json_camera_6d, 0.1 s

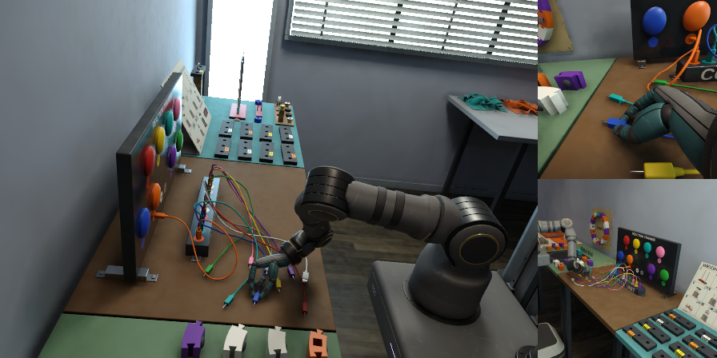R -28 276 1004, -26 90 -35, -96 -22 16, 1, tips 14 29 104, 13 49 105, 5 37 61. Base. Camera 734, 12 -87 -48
{"arm": {"position": [-0.028, 0.276, 1.004], "rotation": [-0.070, -0.382, -0.921, -0.962, -0.217, 0.163], "gripper": 0.001, "thumb": [0.014, 0.029, 0.104], "index": [0.013, 0.049, 0.105], "middle": [0.005, 0.037, 0.061]}, "base": [0.000, 0.000, 0.000]}

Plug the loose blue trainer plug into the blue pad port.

{"arm": {"position": [-0.028, 0.277, 1.005], "rotation": [-0.071, -0.382, -0.921, -0.962, -0.217, 0.164], "gripper": 0.000, "thumb": [0.014, 0.040, 0.101], "index": [0.015, 0.039, 0.102], "middle": [0.005, 0.037, 0.058]}, "base": [0.000, 0.000, 0.000]}
